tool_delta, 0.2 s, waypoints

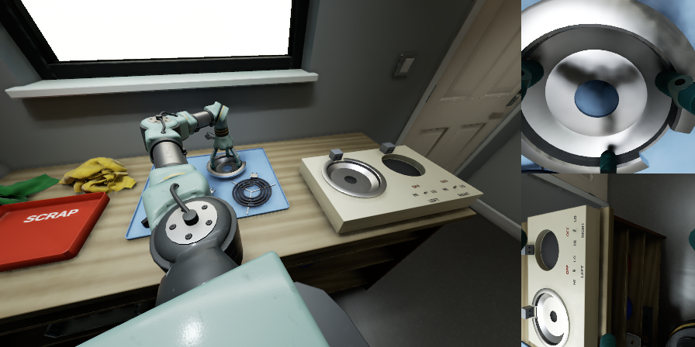R 684 222 151, 29 75 60, -30 66 -69, 142, tips 0 -82 147, 71 41 147, -71 41 147. L -167 504 690, 1 100 1, -5 0 100, 112, tips 0 53 147, 60 -35 149, -60 -34 150. Base. Head 64 40. Camera 1528, 0 64 76, 100 0 0

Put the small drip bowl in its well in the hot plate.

R499500501500500500500 L500501502500500500530t500516498i516492495m484490494 B500500500
